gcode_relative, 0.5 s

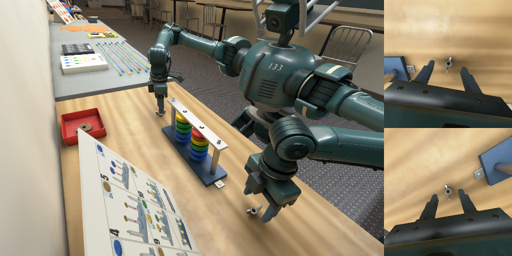R 449 -193 46, 0 -1 -100, 31 95 -1, 49. L 430 326 46, -1 0 -100, 23 97 0, 64. Base. Camera 717 428 445, -46 -65 -60, -84 54 7

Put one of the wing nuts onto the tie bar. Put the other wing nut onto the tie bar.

T1 G91 G1 X0.3 Y0.6 Z-25.3
T2 G91 G1 X0.2 Y0.3 Z-25.1 A0.0 B-0.1 C-0.3 S50.5
